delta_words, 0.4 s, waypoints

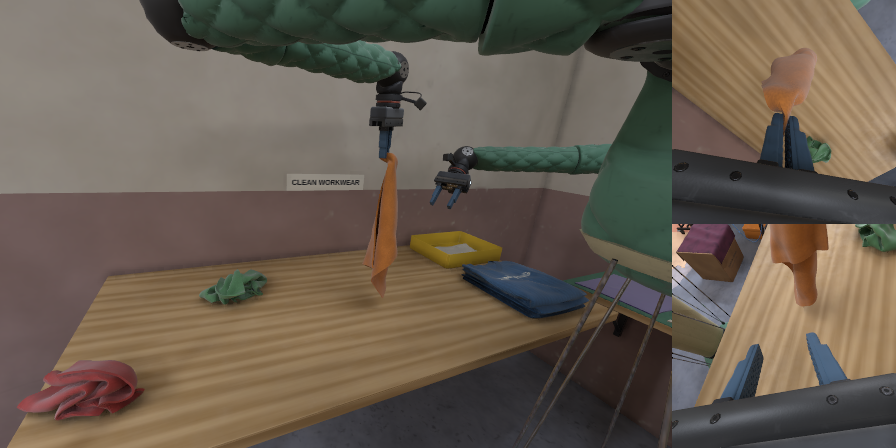R 372 195 999, -48 71 -52, -74 0 67, 51. L 138 39 862, 3 100 6, -58 7 -81, 5. Base. Camera 531, 2 28 96, 100 -7 0

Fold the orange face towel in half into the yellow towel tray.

R left 17 up 5 near 8 ccw 5 close 3 L right 8 near 2 cw 11 close 2 B500500500
